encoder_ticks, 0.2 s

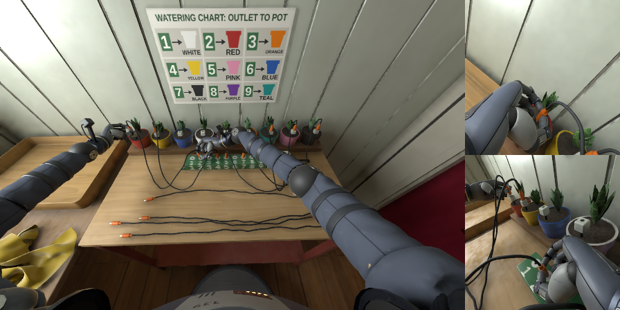R joints 60 0 -64 42 101 -49 -3, 602 155 57, -46 59 -67, 81 59 -3, 2, tips 18 35 106, 19 58 109, 7 44 66, -10 42 58, -22 41 53. L joints 41 63 -50 74 63 -7 84, 696 459 141, 67 -62 -41, -68 -73 -2, 2, tips 18 -34 106, 19 -58 108, 7 -45 66, -10 -42 58, -22 -40 53. Torso joints 683. Base. Head 0 48. Camera 128 0 593, 67 0 -74, 0 -100 0
2730,2043,1323,2527,3202,1494,2015,2,18,35,106,19,58,109,7,44,66,-10,42,58,-22,41,53,2513,2767,1480,2885,2764,1964,2999,2,18,-34,106,19,-58,108,7,-45,66,-10,-42,58,-22,-40,53,683,0,0,2048,2047,2594

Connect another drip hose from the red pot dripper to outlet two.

2728,2049,1322,2533,3194,1502,2007,0,18,40,104,20,52,106,7,44,64,-10,43,57,-22,42,52,2513,2764,1478,2880,2763,1967,2997,0,18,-39,104,20,-53,105,7,-45,64,-10,-42,56,-22,-41,52,683,0,0,2048,2047,2594
